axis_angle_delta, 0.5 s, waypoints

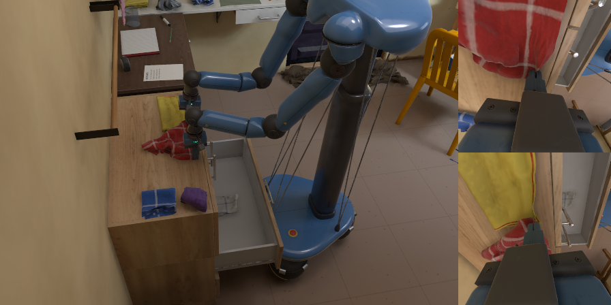R 561 -164 852, 13 0 -99, -99 -1 -13, 1. L 552 36 813, 2 -1 -100, -100 -1 -2, 2. Base. Camera 643 1333 2124, -13 -70 -71, -98 17 1

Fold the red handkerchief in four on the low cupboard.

right position: 0.0 0.2 0.7; gripper: 0.1
left position: 0.4 0.3 1.5; rotation: 0.15 -0.98 -0.15 3.2; gripper: 0.0
base: 0.0 0.0 0.0
